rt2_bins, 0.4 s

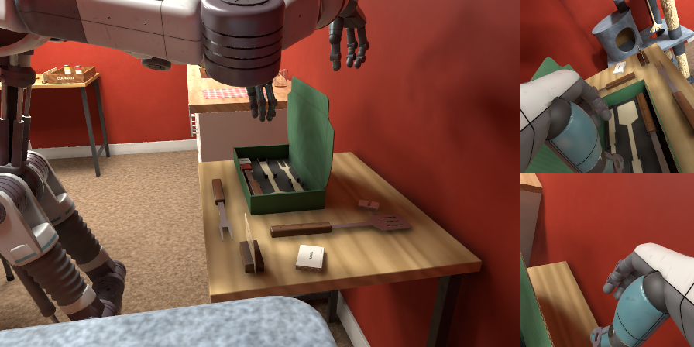R 779 -8 378, 0 0 -100, 80 61 0, 57, tips 22 19 153, 30 97 154, 6 97 154. L 575 145 211, 2 -10 -99, -21 97 -10, 57, tips 22 -19 153, 30 -97 154, 5 -96 155. Base. Camera 367 -1022 502, 16 91 -38, 98 -18 -1

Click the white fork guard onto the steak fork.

0 137 108 141 132 136 142 129 128 128 128 128 128 128 128 128 128 106 107 136 128 129 50 160 128 124 128 128 131 128 128 131 128 128 128 128
